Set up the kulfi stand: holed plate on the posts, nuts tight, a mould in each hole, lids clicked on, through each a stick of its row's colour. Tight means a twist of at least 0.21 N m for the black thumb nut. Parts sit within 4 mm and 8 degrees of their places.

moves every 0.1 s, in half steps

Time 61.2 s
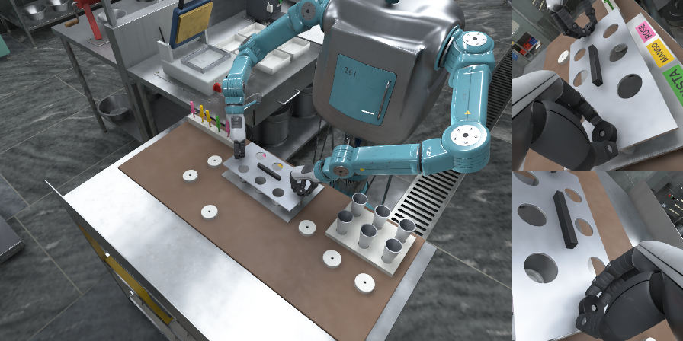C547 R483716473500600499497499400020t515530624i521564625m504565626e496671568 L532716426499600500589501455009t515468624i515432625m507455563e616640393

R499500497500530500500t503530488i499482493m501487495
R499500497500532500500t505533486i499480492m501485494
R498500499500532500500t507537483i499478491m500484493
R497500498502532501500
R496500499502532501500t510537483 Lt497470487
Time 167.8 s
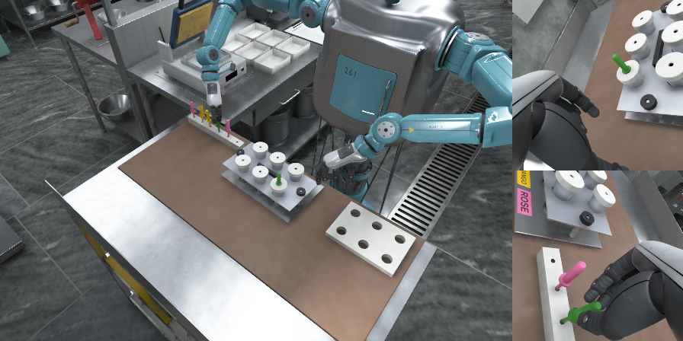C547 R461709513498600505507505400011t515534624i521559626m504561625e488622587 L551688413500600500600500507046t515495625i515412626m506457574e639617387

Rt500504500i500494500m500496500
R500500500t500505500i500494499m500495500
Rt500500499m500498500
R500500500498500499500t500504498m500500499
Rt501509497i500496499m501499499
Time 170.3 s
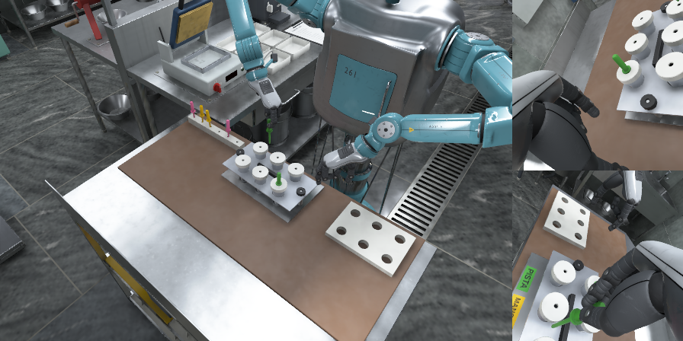C547 R511676464499600502546502411001t516538624i521551625m504558625e484584538 L551688413500600500600500507046t515495625i515412626m506457574e639617387

R574508425497488498500e501520412
R574508425498488499500e486554428
R561512435497490501500e475578447
R538520453496492499500t499506498i500498499m501494497e476582464
R519520474e483558482
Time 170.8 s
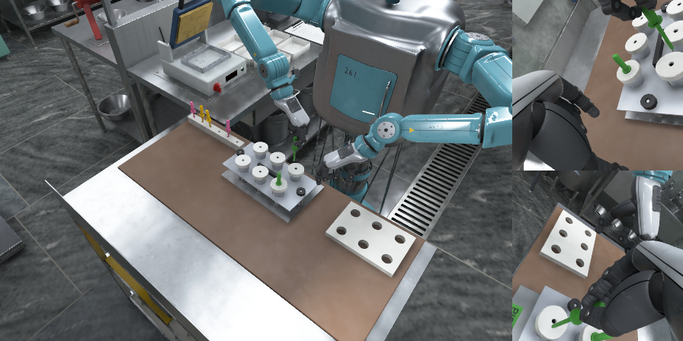C547 R528680446500600501555501417001t516538624i521551625m504558625e481597520 L551688413500600500600500507046t515495625i515412626m506457574e639617387

R507512490
hold
hold
R498500499497500501500
R499506502495500504500i499499500
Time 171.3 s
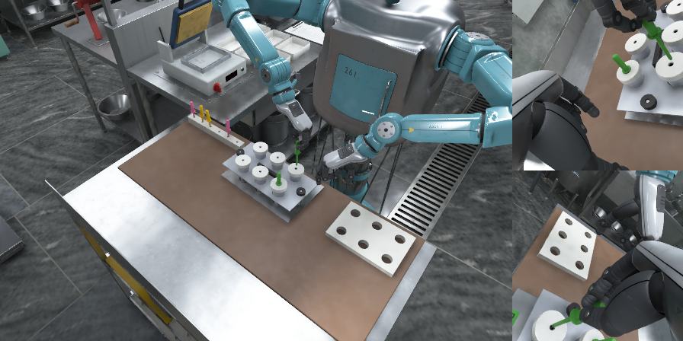C547 R529681445500600499556499417001t516538624i521551624m505558625e480600519 L551688413500600500600500507046t515495625i515412626m506457574e639617387

R502508504491500506500
R503506502
R503504499497500501500
R500512500e496516499
R500520500e494520498
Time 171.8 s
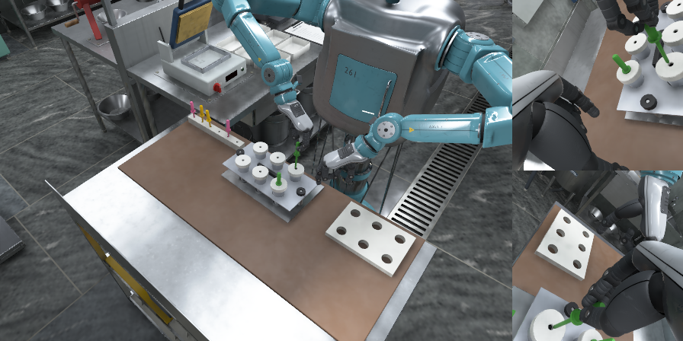C547 R529683445497600495556497417002t516538624i521551625m505558625e480601519 L551688413500600500600500507046t515495625i515412626m506457574e639617387

R500514500e496514499
R500504500
hold
hold
R499516502
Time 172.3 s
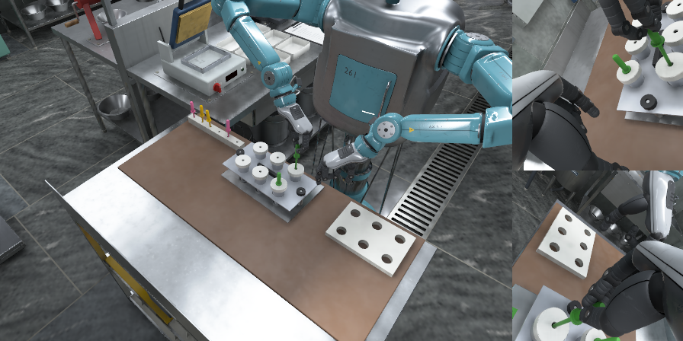C547 R529685445497600495556497417002t516538624i521551625m505558625e480603518 L551688413500600500600500507046t515495625i515412626m506457574e639617387

R498518503
R499510502
hold
hold
hold
hold
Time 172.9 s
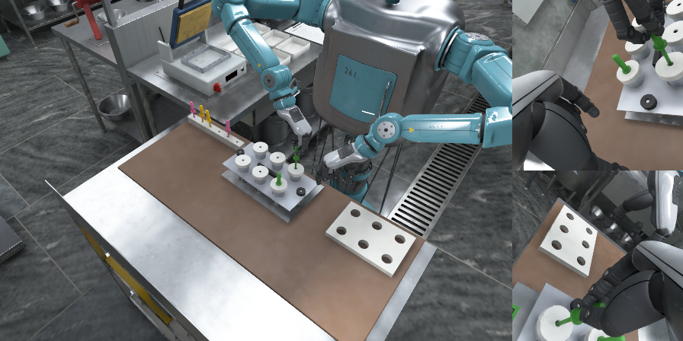C547 R529688446497600495556497417002t516538624i521551625m505558625e480604518 L551688413500600500600500507046t515495625i515412626m506457574e639617387

hold
hold
Le503512499
R500502500 L500502500e506522499
R500504500 L501504498e508526498
R500504500 L501504498e508524498
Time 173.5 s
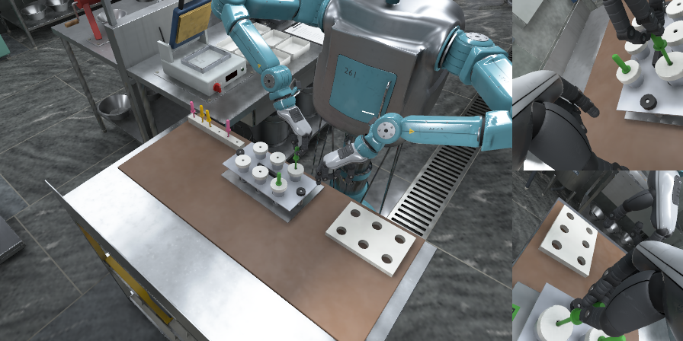C547 R529688446497600495556497417002t516538624i521551625m505558625e479605518 L551689413500600500600500507046t515495625i515412626m506457574e640620387

R500504500 L500506500e506524499
R500506500 L499506502e506526499
R500508500 L500506500e506524499
R500508500 L500508500e506526499
R500506500 L500508500e506526499
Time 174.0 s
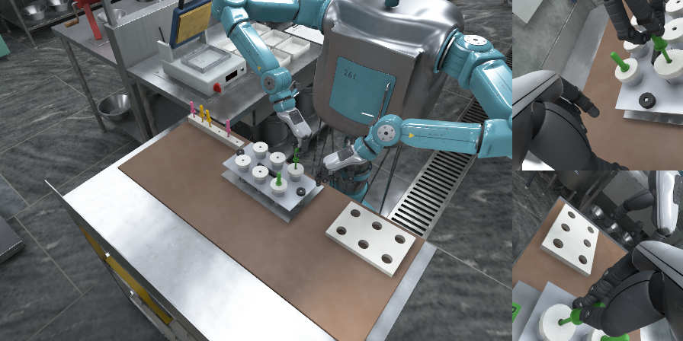C547 R529690446497600495556497417002t516538624i521551625m505558625e479606518 L551690413500600500600500506046t515495625i515412626m506457574e642627387

R500508500 L500508500e504530501
R500510500 L500510500e504530501
R500510500e499504497 L500510500e503526499
R500510500 L500510500e503526499
R500510500m500495498 L500510500e503526499
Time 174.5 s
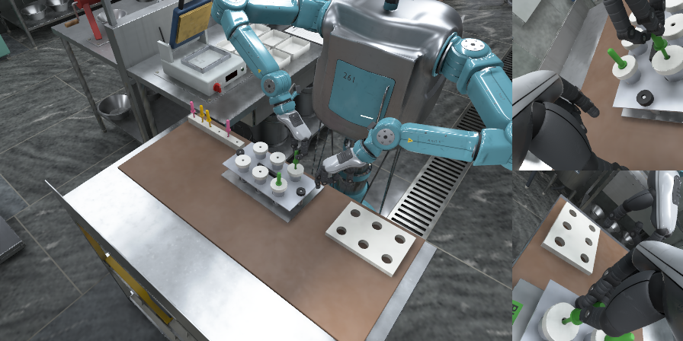C547 R529692446498600495556497417002t516538624i521551625m505558625e479608518 L551693413500600500600500507046t515495625i515412626m506457574e642635387

R500510500 L500510500e502526501
R500510500e498508499 L500512500e502526501
R500510500 L500512500e502526501
R500510500e498510499 L500510500e502526501
R498510499e498508499 L500510500e502526501
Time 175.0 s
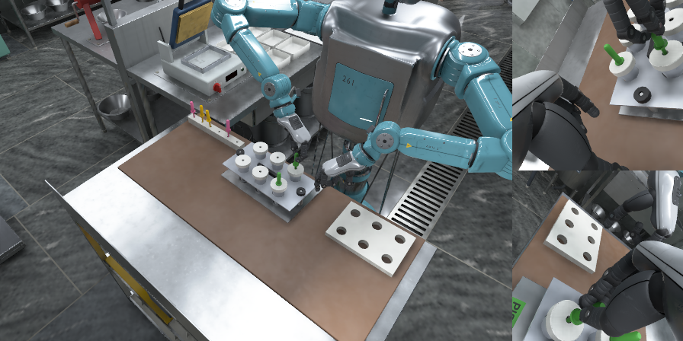C547 R529695446497600495556497417002t515538624i521551625m504558625e479611517 L551696413500600500600500507046t515495625i515412626m506457574e643641387

R500510500 L500510500e502526501
R500510500 L499510502e503524499
R500508500 L500508500e502522501
R500508500 L500508500e502522501
R500506500 L500506500e502522501
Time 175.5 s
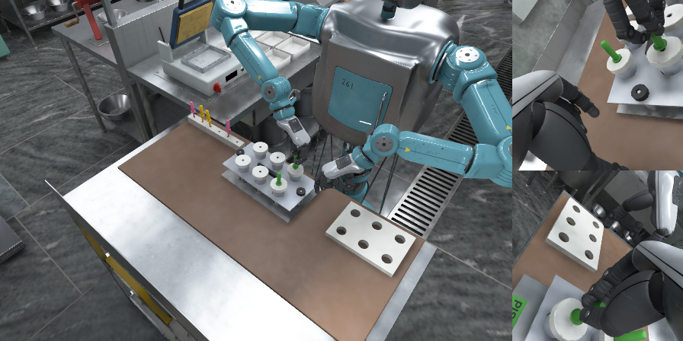C547 R529697446497600495556497417002t515538624i521551625m504558625e478614517 L551698413500600500600500507046t515495625i515412626m506457574e643648388

R500506500 L500508500e502520501
R500506500 L500506500e501518503
R500506500 Le501518503
L500504500
R500502500 L500504500e501516503
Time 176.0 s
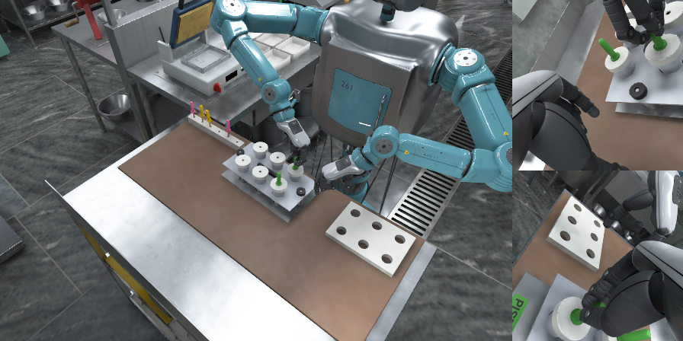C547 R529699446497600495556497417002t515538624i521551625m504558625e478615517 L551699413500600500600500507046t515495625i515412626m506457574e644652388

R500502500 Le501518503
Re501498498
hold
hold
hold
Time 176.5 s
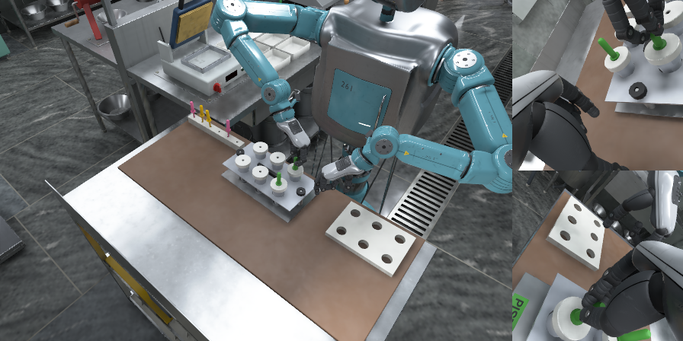C547 R529699446497600495556497417002t515538624i521551625m504558625e478615517 L551700413500600500600500506046t515495625i515412626m506457574e644655388

Rt500504499i500499500m500497499
R500498500500502500500t500501500i500499500m500499500
Rt500499500i500501500m500501500
Rt500499500i500502500m500502500
Rt500498500i500503500m500502500
R500496500500502500500t500497500i500504500m500502500
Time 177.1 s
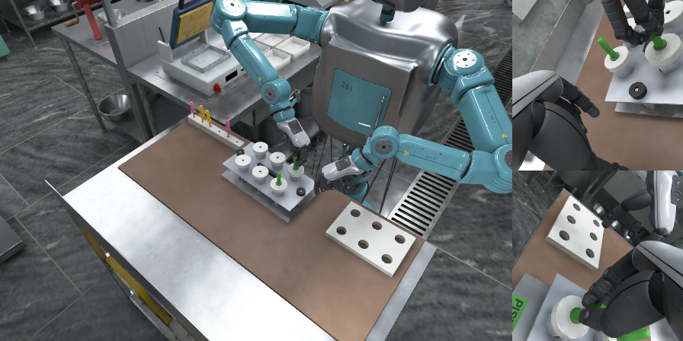C547 R529699446497600495555497417005t515536624i521553625m504561626e478615517 L551700413500600500600500507046t515495625i515412626m506457574e644655388

R500474500500504500500t500492500i500511500m500507500
R497448505500508500500t500490500i500514500m500509499
R478436522501514498500m500506499 L500500500
R457442543502520497500m500502500
R434470562502520497500
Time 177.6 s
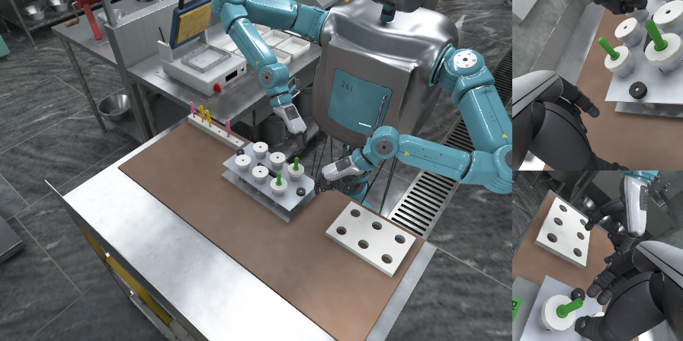C547 R524687450498600496546497411027t515526624i521567625m504569625e478607527 L551700413500600500600500507046t515495625i515412626m506457574e644655388

R425500573502518497500
R420516576501516498500e489534618
R420518576503516499500e496544618
R421518579504516498500e507550620
R419518578503516499500e517556615
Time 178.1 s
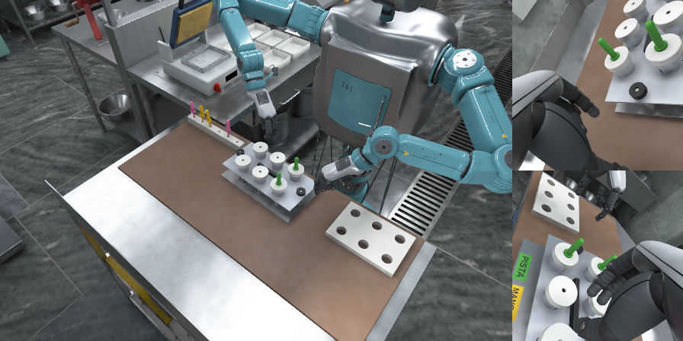C547 R504689470500600497532497405028t515525624i521568625m504568625e476616559 L551700413500600500600500506046t515495625i515412626m506457574e644655388

R420518576503516499500e527564612
R420518576503516499500e536574601
R419518578504516498500
R419518578504518498500
R419518578503518499500e548576561
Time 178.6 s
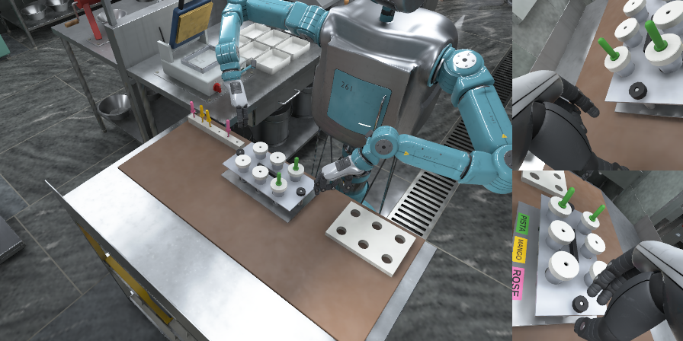C547 R483694491502600498517498401028t515525624i521568625m504568625e486637585 L551700413500600500600500507046t515495625i515412626m506457574e644655388

R419518578503516499500e547564548
R418518580506516499500
R416516579506516499500
R416516579503518499500
R419516578503518499500
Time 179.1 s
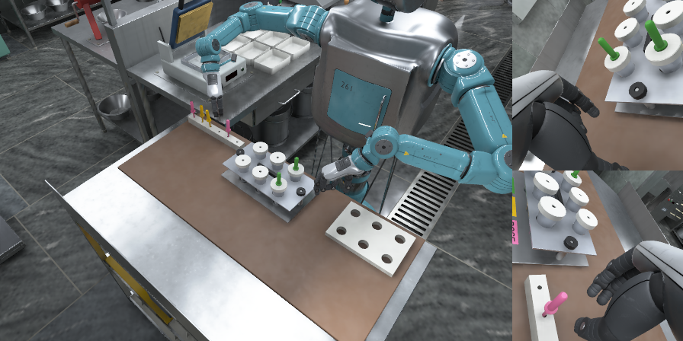C547 R462698511504600499502499400028t515525624i521568625m504568625e497651594 L551700413500600500600500507046t515495625i515412626m506457574e644655388

R432514565503514499500e510506507
R448510549504510501500
R469506528
R488502511502502501500
hold
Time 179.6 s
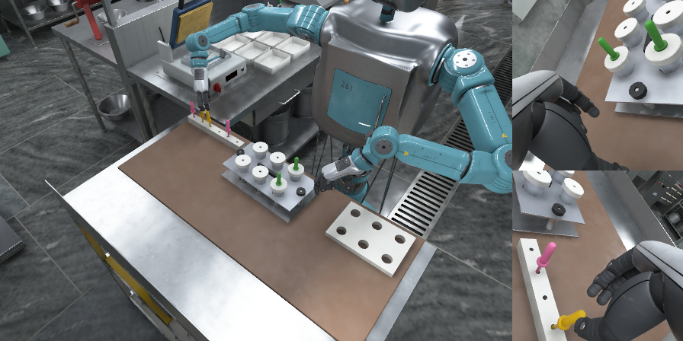C547 R451700522504600500494500400028t515525624i521568625m504568625e498652595 L551700413500600500600500507046t515495625i515412626m506457574e644654388

R500500500
R500502500t500503500i500498500m500497500
R498514499t500505500i500496500m500495500
R498528499m500495500
R500536500t500504500i500496500m500495500
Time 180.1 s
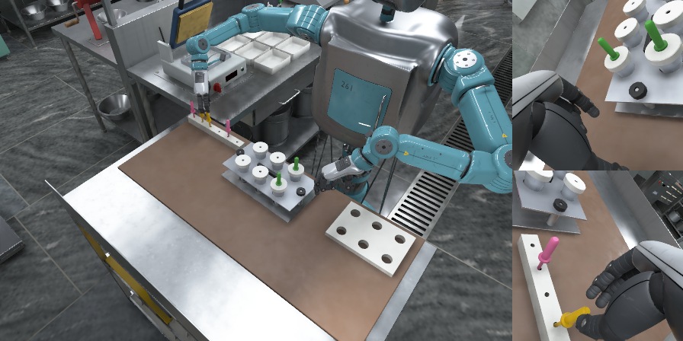C547 R451704522504600500494500400019t515530624i521564625m504564625e498652595 L551700413500600500600500507046t515495625i515412626m506457574e644654388

R500536500t500504500i500496500m500495500
R500526500i500496500m500495500
R499516502t500504500i500496500m500495500
R500508500t500504500i500496500m500495500
Rt500504500i500495500m500495500
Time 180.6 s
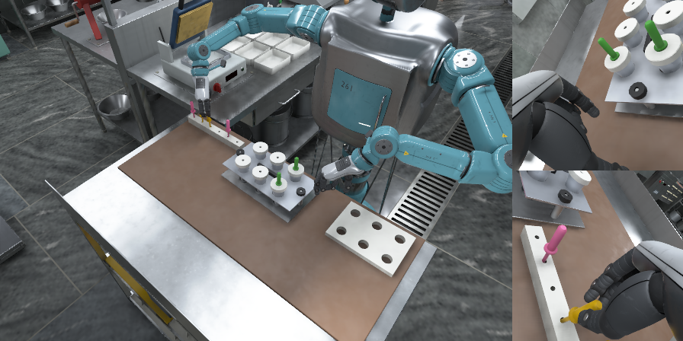C547 R451709522504600500494500400007t516535624i521558625m504556626e498653595 L551700413500600500600500507046t515495625i515412626m506457574e644654388

Rt500504500i500495500m500494500
Rt500502499i500499499m500499499
Rt500506498i500498499m500499499
R499498502t500509497i500497498m500499498
R500474500
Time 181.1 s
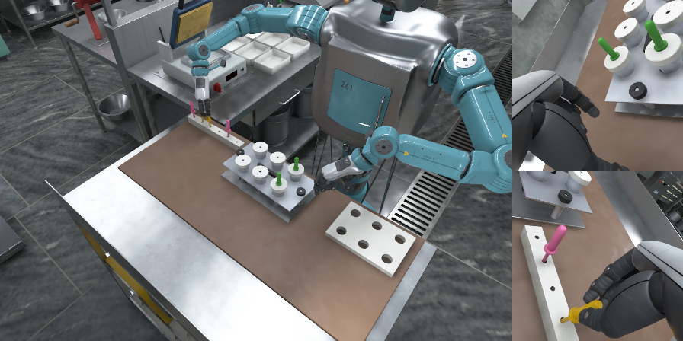C547 R451709522504600500494500400004t515537624i521557625m504555625e498653595 L551700413500600500600500507046t515495625i515412626m506457574e644654388

R501448498i500495499m501496499
R503422495500498500500t500504499i500497499m501497499
R508406488500496500500
R521410466499496502500t500505499i499497499e486474496
R536428442499496502500t501506498i499496499
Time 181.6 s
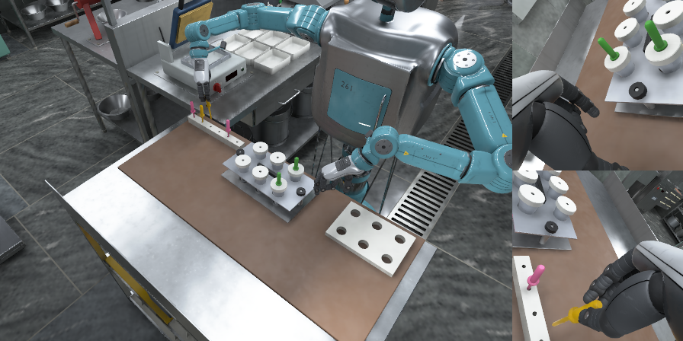C547 R454688517503600499496500400005t515536624i521557625m504555626e497650595 L551700413500600500600500507046t515495625i515412626m506457574e644655388

R548456424502496501500t501507498
R552476415500496500500
R556490410500496500500t500507498m500497498
R556492410
R556494410499496502500
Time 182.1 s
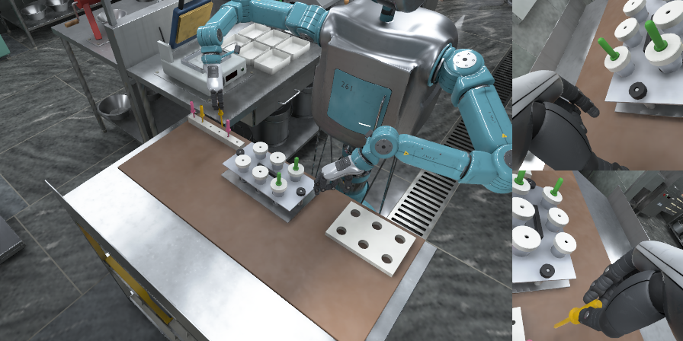C547 R468682494502600501500501400004t516537624i521557625m504555625e488638587 L551700413500600500600500507046t515495625i515412626m506457574e643655388

R557494408497496501500
R557494408497496501500
R556494410e466430417
R556494410497496501500e471440413
R557494408e477444401
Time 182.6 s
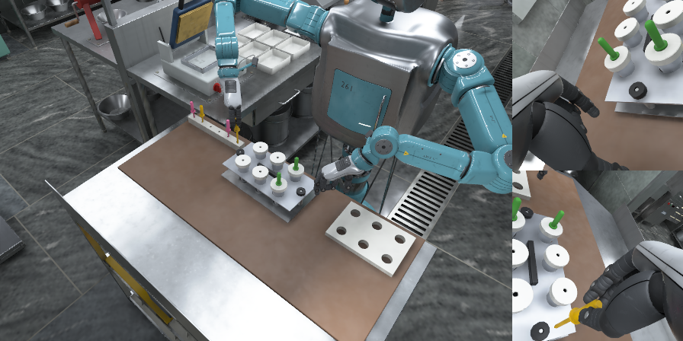C547 R483680470501600501503501400004t516537624i521557625m504555625e478618567 L551700413500600500600500507046t515495625i515412626m506457574e643655388

R557492408499496502500e485444396
R557492408e493452392
R556492410497498501500
R553496413497496501500
R541506431
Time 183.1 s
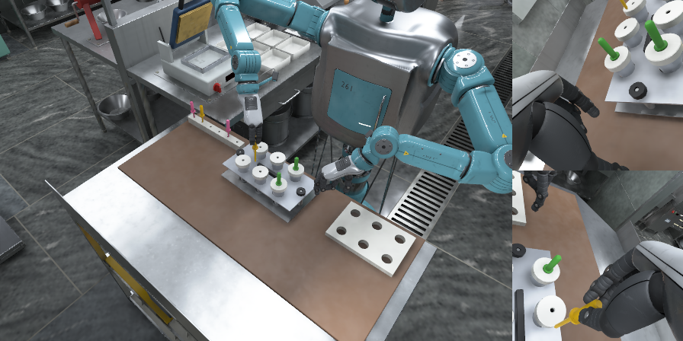C547 R498679447500600501506501400004t516537624i521557625m504555625e477606538 L551700413500600500600500507046t515495625i515412626m506457574e643655388

R527516456
R512514479
hold
R500500500
R500500500500498500500
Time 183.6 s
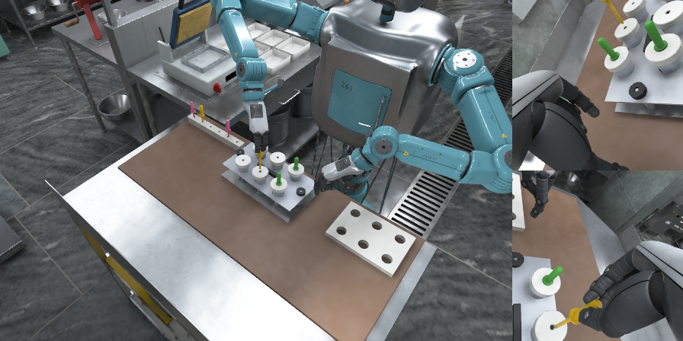C547 R500681443500600500506500400004t516537624i521557625m504555625e478605530 L551700413500600500600500506046t515495625i515412626m506457574e643655388

hold
hold
R497504501499500497500
R496508499498500496500
hold
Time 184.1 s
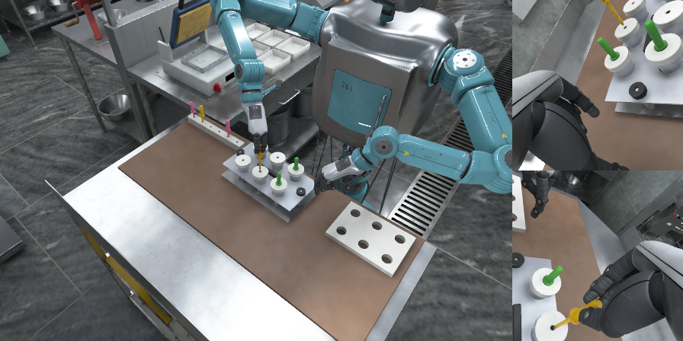C547 R500682442502600499507499400004t516537624i521557625m504555625e478606531 L551700413500600500600500507046t515495625i515412626m506457574e644655388

R500504500
R500512500
R502520501501500498500
R500514500
hold
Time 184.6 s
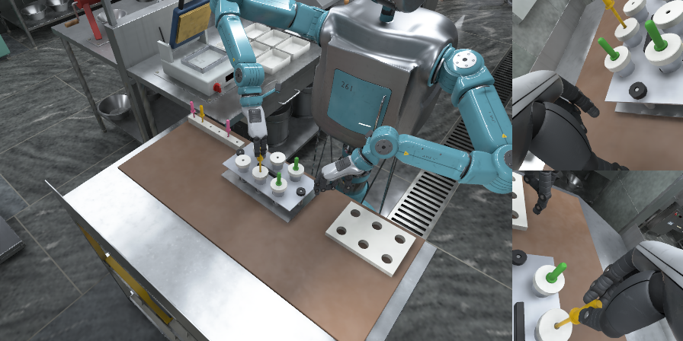C547 R500685442503600500507500400004t516537624i521557625m504555625e477608530 L551700413500600500600500507046t515495625i515412626m506457574e644655388

R500500500
hold
R500504500
R500520500
R500540500
R500552500
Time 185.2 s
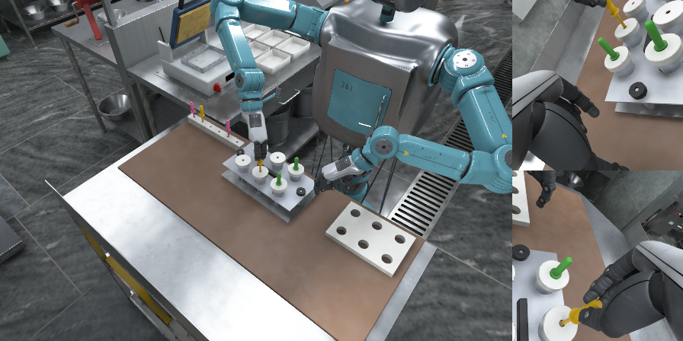C547 R500691442503600500507500400004t516537624i521557625m504555625e477610529 L551700413500600500600500507046t515495625i515412626m506457574e644655388

R500552500
R500544500
R500532500
R500516500
hold
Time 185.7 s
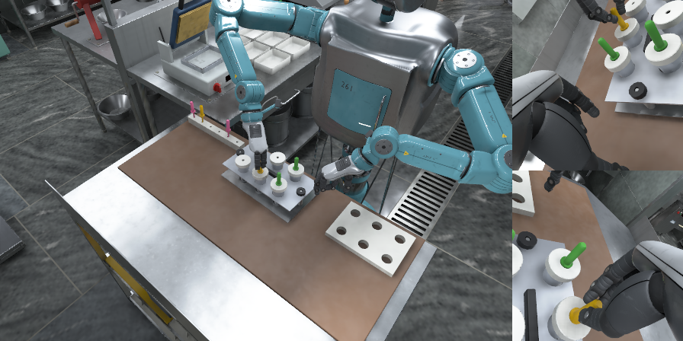C547 R500699442502600500507499400004t516537624i521557625m504555625e476615526 L551700413500600500600500507046t515495625i515412626m506457574e643655388

hold
R500500500500502500500t500505499m500498500
Rt500502500i500499500m500499500
R500500500500502500500t500499500i500501500m500501500
Rt500499500i500502500
Rt500498500i500502500m500502500
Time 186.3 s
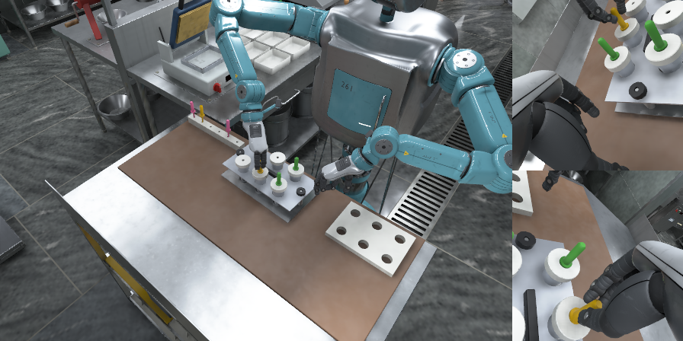C547 R500699442502600500506499400007t516535625i521558625m504556625e476615526 L551700413500600500600500507046t515495625i515412626m506457574e644655388

R500496500t500498500i500503500m500503500
R500474500t500494500i500505500m500508500
R498448503499500502500t500491500i500509500m500511500e505474518
R484436523t500493500
R471440548501500503500
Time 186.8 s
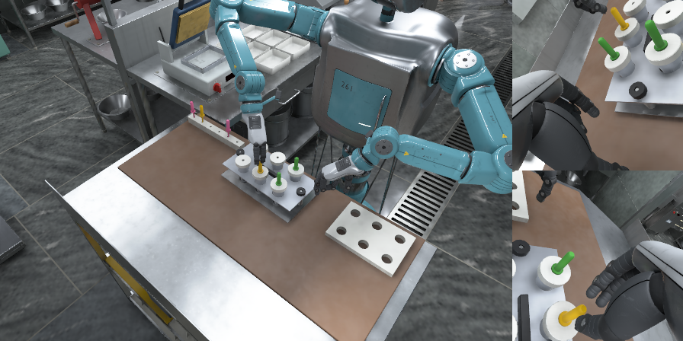C547 R499690444502600499506499400025t515527625i521567625m504567625e476611531 L551700413500600500600500507046t515495625i515412626m506457574e644655388

R456468569
R447498583501498503500
R443514589
R443518589502500501500
R444518590503500502500
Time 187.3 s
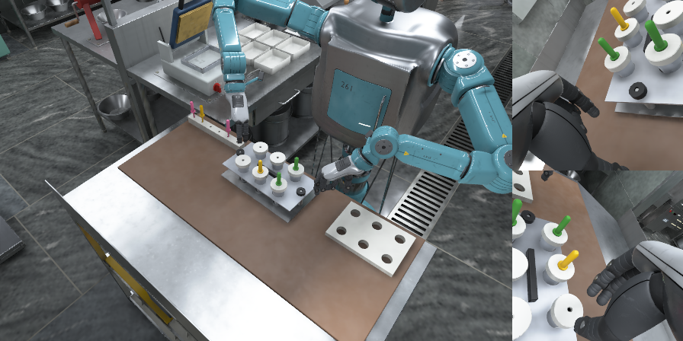C547 R485688466500600499506499400027t515526625i521568626m504568626e476615557 L551700413500600500600500506046t515495625i515412626m506457574e644655388

R443516589502500504500
R443516589
R442516591
R443516589501500503500
R443516589
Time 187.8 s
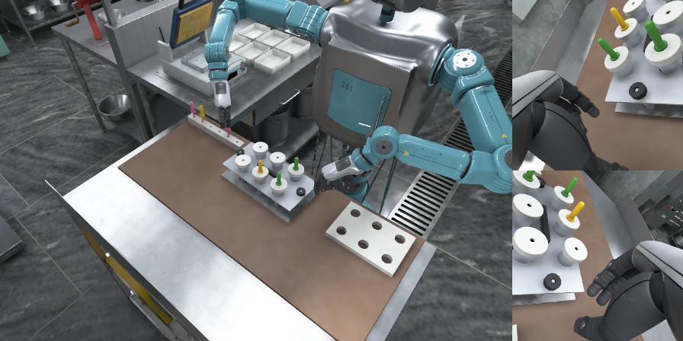C547 R470693489498600498506499400027t515526625i521568626m504568625e485633582 L551700413500600500600500506046t515495625i515412626m506457574e644655388

R442516591503500502500e544572553
R442516591503500502500e542554542
R442518591502500504500
R442516591
R440516590503500502500
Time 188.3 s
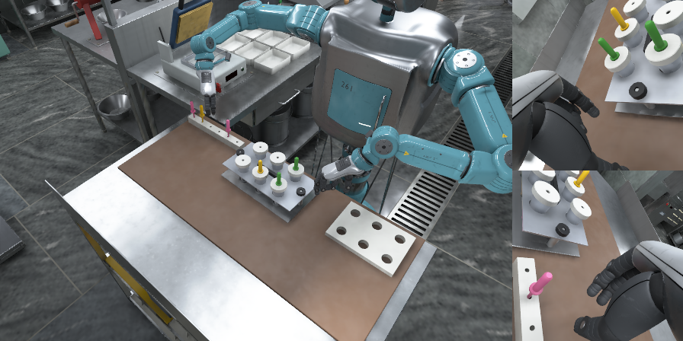C547 R455697513496600498507499400027t515526625i521568626m504568626e496649594 L551700413500600500600500507046t515495625i515412626m506457574e644655388

R441514588503500502500
R450512575
R462508557
R479504532
hold
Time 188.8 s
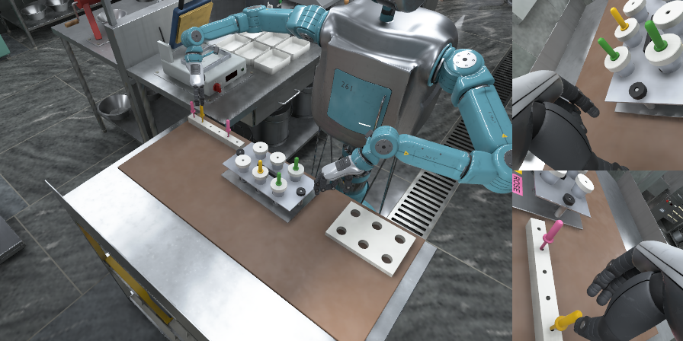C547 R444700530495600499507499400027t515526625i521568626m504568626e499653595 L551700413500600500600500507046t515495625i515412626m506457574e644655388

hold
hold
R498516499501500503500t500507500i500494500m500495500e501494503
R498532499
R500538500i500494500m500494500
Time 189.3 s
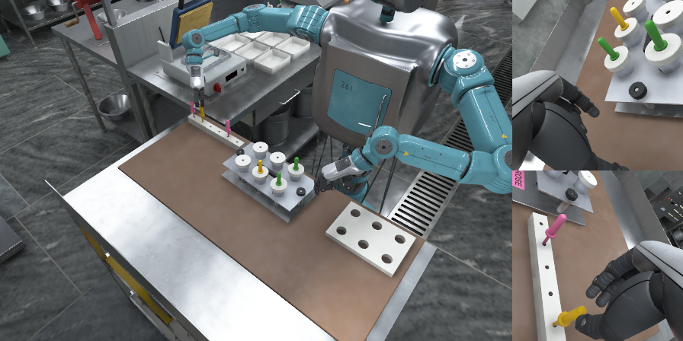C547 R444703530494600500507500400019t515530625i521564626m504565626e499652596 L551700413500600500600500507046t515495625i515412626m506457574e644655388

R500534500t500505500i500494500m500494500
R500528500t500505500i500494500m500494500
R500518500t500505500i500494500m500494500
R500508500t500505500i500494500m500494500
Rt499500500i500493500m500499500
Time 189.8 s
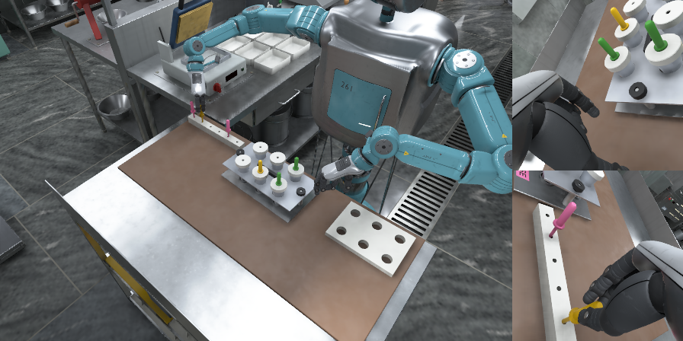C547 R444709530494600500507500400006t516536625i521556626m504557626e499653595 L551700413500600500600500507046t515495625i515412626m506457574e643655388

Rt500504499i500497499m500499499
Rt500509497i499496498m500498498
Rt500508497i499498497
R500496500t501508497i500500498
R500476500500496500500t501507498
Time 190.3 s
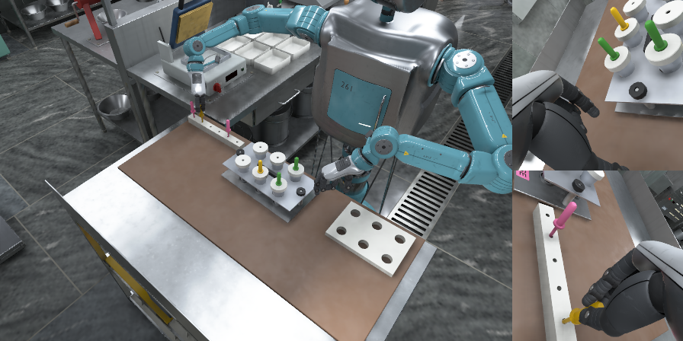C547 R444709530494600500507500400003t515537624i521554626m504557625e499653595 L551700413500600500600500507046t515495625i515412626m506457574e644655388

R500448500500492500500t501505499i500498499
R502420497501486498500
R506404492501482498500
R518402481501480498500t500506498i500496499m501496499
R532412466501478498500
